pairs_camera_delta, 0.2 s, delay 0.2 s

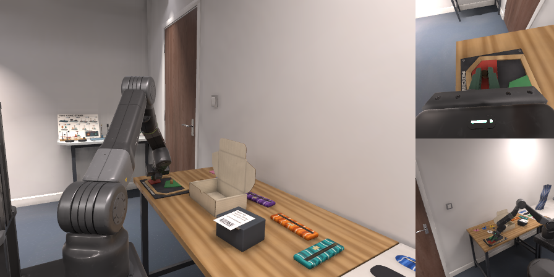R -285 208 1299, -33 52 79, 91 -4 40, 15. Base. Camera 1250, 2 -99 -16

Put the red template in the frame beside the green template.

position x=-3 y=+3 z=+1 grip=+19 | base forward=+0 left=+0 turn_left=+0.0
